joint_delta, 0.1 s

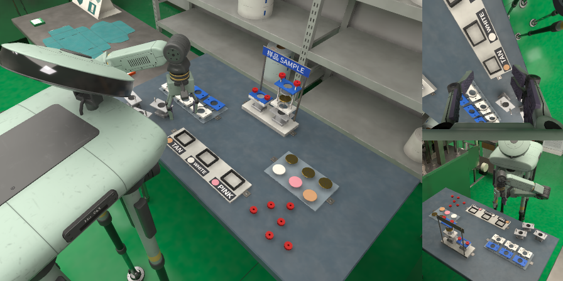R joints -76 110 44 126 44 110 62, 480 19 193, 0 0 -100, -77 64 0, 75. Torso joints 578. Base. Camera -110 -538 899, 55 40 -73, 59 -81 0

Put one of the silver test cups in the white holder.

R403504518493513491522500 T499
